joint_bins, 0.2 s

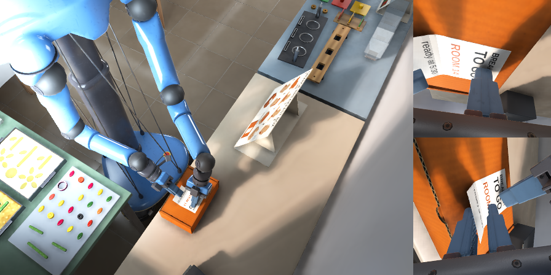R joints -12 -16 108 -2 -42 93, 498 -134 107, 75 13 -64, 63 11 76, 18. L joints -26 30 58 25 -71 -57, 579 -124 101, 10 -49 -87, 98 20 0, 0. Torso joints 731. Base. Camera 940 -435 1507, -32 37 -87, 78 63 -2

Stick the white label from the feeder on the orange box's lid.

128 124 134 128 126 128 50 128 128 128 128 128 128 0 128 128 128 128
